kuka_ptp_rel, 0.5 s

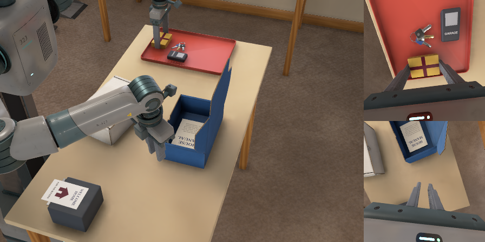R joints 105 45 -95 91 107 -88 -14, 646 -260 182, 0 17 -98, 86 -50 -9, 24. L joints 106 91 -113 127 86 -85 34, 385 500 22, -1 0 -100, -3 -100 0, 90. Torso joints 587. Base. Camera 967 -1016 1106, -22 68 -70, 95 30 -1

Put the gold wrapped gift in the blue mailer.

L: PTP_REL {A1 1.85, A2 0.32, A3 4.03, A4 0.23, A5 3.47, A6 -4.69, A7 -0.20}
L: GRIP(86.7)
